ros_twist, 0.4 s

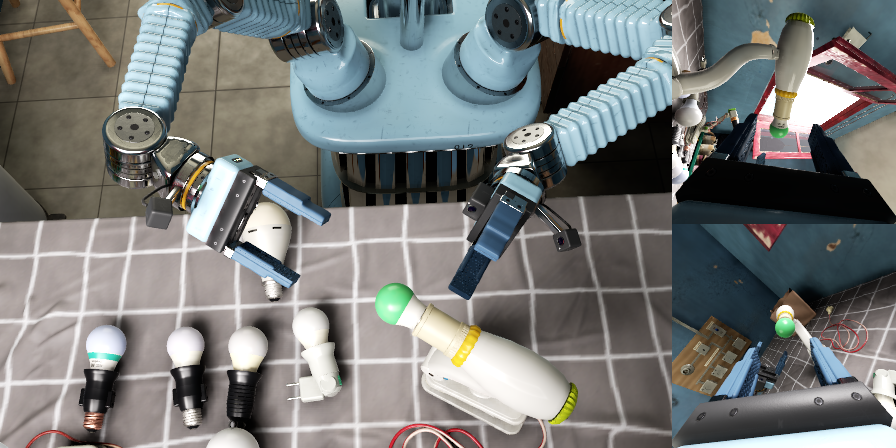R 651 -164 1002, 52 84 -14, 63 -49 -60, 70. L 659 30 940, 82 -46 33, -21 30 93, 72. Camera 974 -71 1731, -43 -7 -90, 1 100 -8

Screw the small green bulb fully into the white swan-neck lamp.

finished: true
